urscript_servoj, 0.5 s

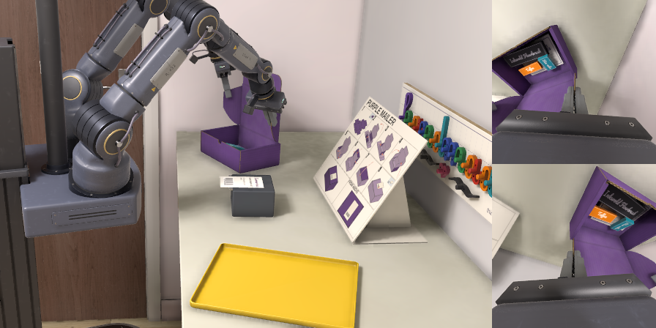R joints -24 48 -3 81 -8 26 -16, 618 43 1010, 43 37 -82, -64 76 0, 2. L joints -32 45 -67 82 37 59 -53, 568 302 1039, 24 -8 -97, 27 96 -1, 2. Torso joints 551. Base. Camera -141 -1544 1518, 37 86 -35, 93 -38 4
servoj([-0.4136, 0.8333, -0.0527, 1.4141, -0.1461, 0.4538, -0.2767]) # right
rq_move(250) # right
servoj([-0.5524, 0.7848, -1.1742, 1.4335, 0.6489, 1.0363, -0.9256]) # left
rq_move(251) # left
set_torso([0.551])
set_base([0.000, 0.000, 0.0000])

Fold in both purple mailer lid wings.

servoj([-0.7493, 0.9452, -0.4068, 1.3618, -0.1275, 0.4398, 0.2233]) # right
rq_move(248) # right
servoj([-0.6201, 0.8975, -1.2825, 1.4044, 0.7063, 1.0318, -0.5498]) # left
rq_move(248) # left
set_base([0.000, 0.000, 0.0002])
